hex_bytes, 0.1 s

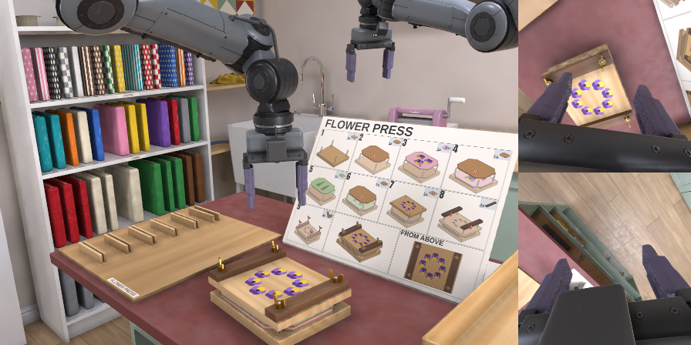R 291 87 1292, -1 99 16, 97 -3 24, 94. L 19 263 798, 0 100 1, 100 0 6, 80. Base. Camera 1286, -1 26 97, 100 4 0

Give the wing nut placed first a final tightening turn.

8008008008008008000007CF82C767800800800277800800800
